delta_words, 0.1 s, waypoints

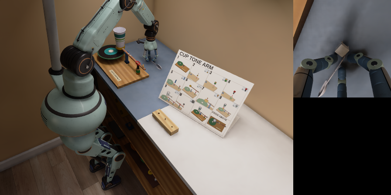R 46 873 1322, 0 100 -2, 79 1 61, 24, tips 0 -19 147, 18 10 147, -18 10 147. Base. Camera 1716, 2 69 73, 100 -3 0

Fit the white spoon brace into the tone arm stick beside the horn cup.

R right 0 tipaway 0 close 13t500508500i494496500m506496500
